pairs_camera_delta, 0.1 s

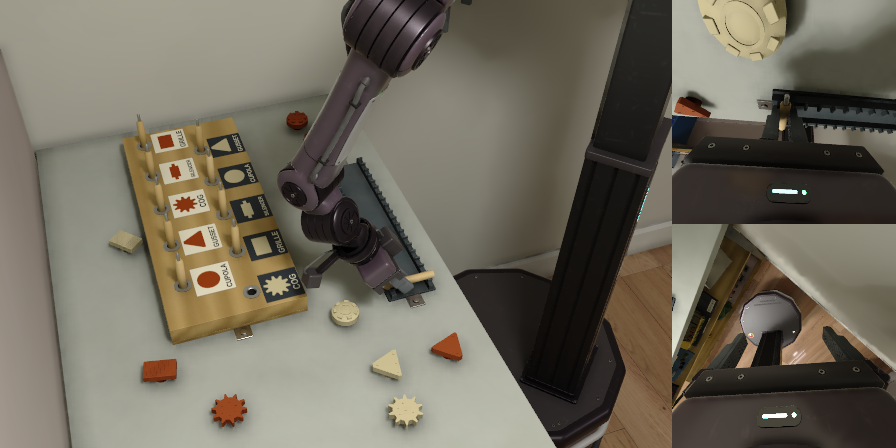R 233 -415 1598, 0 72 69, 48 -61 64, 110. L 105 91 1306, 54 46 70, -33 -65 69, 11. Base. Camera 1788, 0 -72 -69

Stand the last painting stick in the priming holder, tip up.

R: position x=+0 y=+0 z=+0 rotation rx=+0.0 ry=-0.1 rz=+0.1 | L: position x=-1 y=-10 z=-10 rotation rx=-0.2 ry=-0.1 rz=+0.5 grip=-11 | base forward=+0 left=+0 turn_left=+0.0
